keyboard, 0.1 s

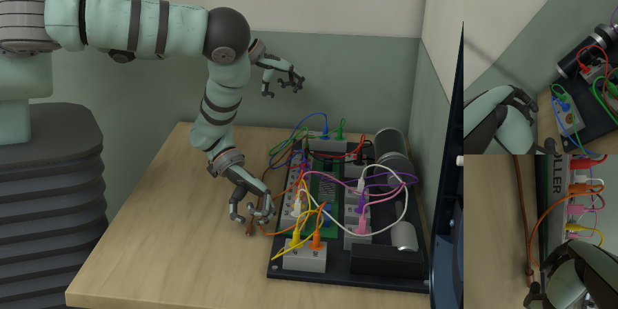R 41 628 1098, -11 73 -68, 99 1 -16, 10, tips 15 23 91, 14 56 92, 5 36 62. L 131 501 1500, 19 98 -1, -98 19 -10, 29, tips 13 -11 91, 13 -68 91, 5 -36 62. Base. Camera 1484, 0 40 92, 100 -1 0

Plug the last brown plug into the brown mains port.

R> a1 f4 x1
